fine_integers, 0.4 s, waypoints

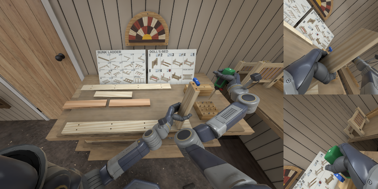R 712 -333 1098, 79 62 -3, 62 -79 2, 3, tips 14 26 127, 21 49 117, 5 39 112, -12 43 114, -28 54 106. L 478 -162 986, 29 -96 1, -95 -29 -5, 34, tips 15 -24 122, 20 -77 124, 4 -69 124, -12 -73 121, -28 -84 108. Base. Head 10 44. Camera 115 13 1418, 71 13 -69, 18 -98 0
71213,-33280,109795,-18735,-6624,-18219,332,1419,2578,12685,2120,4928,11662,497,3890,11173,-1239,4329,11396,-2791,5399,10561,47751,-16171,98641,14014,-10962,14656,3436,1519,-2354,12172,2019,-7664,12368,387,-6917,12419,-1246,-7339,12097,-2787,-8412,10850,0,0,0,1812,7630

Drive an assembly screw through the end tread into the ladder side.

62380,-30913,109577,-17115,-8445,-17460,0,1157,4693,12233,1951,3705,11026,497,3671,11048,-1010,3847,11122,-2078,4446,10108,47757,-16090,98603,14087,-10941,14641,1894,1734,-7056,10073,2065,-4811,11627,460,-5270,11878,-1157,-6284,11829,-2774,-8009,10929,0,3,3,1812,7630
